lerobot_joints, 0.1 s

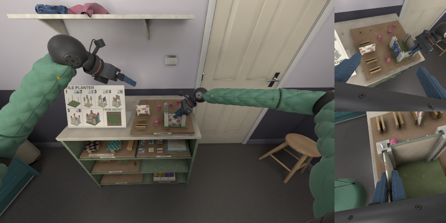R joints 87 60 -99 113 -71 43 -39, 728 -186 126, 13 66 -74, 98 -19 0, 8. L joints 64 39 -38 130 -112 88 30, 676 76 411, 53 -53 -66, -69 -72 2, 110. Torso joints 699. Base. Camera 148 -18 621, 78 -15 -61, -19 -98 0
{"right_j1.pos": 87.2, "right_j2.pos": 60.4, "right_j3.pos": -99.2, "right_j4.pos": 113.0, "right_j5.pos": -70.7, "right_j6.pos": 42.9, "right_j7.pos": -39.0, "right_grip.pos": 7, "left_j1.pos": 63.8, "left_j2.pos": 38.5, "left_j3.pos": -37.5, "left_j4.pos": 129.6, "left_j5.pos": -112.3, "left_j6.pos": 88.4, "left_j7.pos": 30.2, "left_grip.pos": 100, "t1.pos": 698.8, "forward.pos": 0.0, "left.pos": 0.0, "turn_left.pos": 0.0}

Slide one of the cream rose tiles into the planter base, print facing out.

{"right_j1.pos": 87.0, "right_j2.pos": 60.4, "right_j3.pos": -99.2, "right_j4.pos": 112.9, "right_j5.pos": -70.7, "right_j6.pos": 42.9, "right_j7.pos": -39.2, "right_grip.pos": 37, "left_j1.pos": 63.9, "left_j2.pos": 38.5, "left_j3.pos": -37.5, "left_j4.pos": 129.6, "left_j5.pos": -112.3, "left_j6.pos": 88.4, "left_j7.pos": 30.2, "left_grip.pos": 100, "t1.pos": 698.7, "forward.pos": 0.0, "left.pos": 0.0, "turn_left.pos": 0.0}
